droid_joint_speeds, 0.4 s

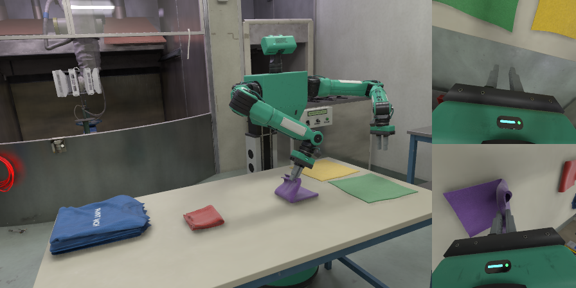R joints 91 33 -122 110 -104 91 -97, 489 -248 890, -4 -51 -86, -4 -86 51, 8. L joints 75 67 -91 116 75 -76 -42, 507 345 934, 8 0 -100, -100 5 -8, 24. Torso joints 701. Base. Camera 1472 -1087 1383, -88 41 -23, 44 89 -7

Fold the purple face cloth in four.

[-0.14, -0.46, -0.05, -0.30, 0.09, 0.29, 0.18, 0.95, 0.00, 0.00, 0.00, 0.00, 0.00, 0.00, 0.00, 0.78, 0.000, 0.000, 0.000, 0.000]
